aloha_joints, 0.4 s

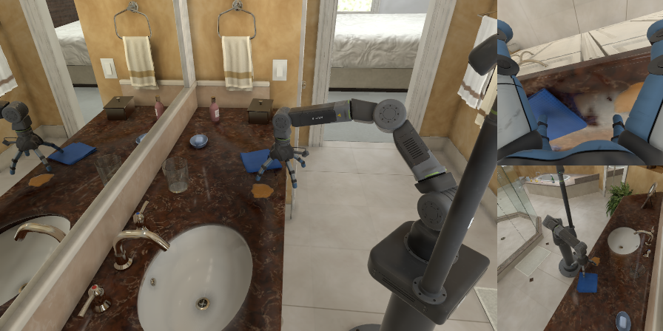R joints 15 48 48 72 145 -75 136, 595 138 900, 1 0 -100, 24 97 0, 150, tips 0 -107 133, 107 0 133, 0 107 133, -107 0 133. Camera -231 940 1684, 67 -51 -54, -62 -78 -3
[0.255, 0.832, 0.845, 1.251, 2.524, -1.303, 2.381, 1.00, 0.000, -0.107, 0.133, 0.107, 0.000, 0.133, 0.000, 0.107, 0.133, -0.107, 0.000, 0.133]

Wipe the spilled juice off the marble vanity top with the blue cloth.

[0.263, 0.700, 0.892, 1.495, 2.576, -1.215, 2.520, 1.00, 0.000, -0.107, 0.132, 0.107, 0.000, 0.133, 0.000, 0.107, 0.133, -0.106, 0.000, 0.134]
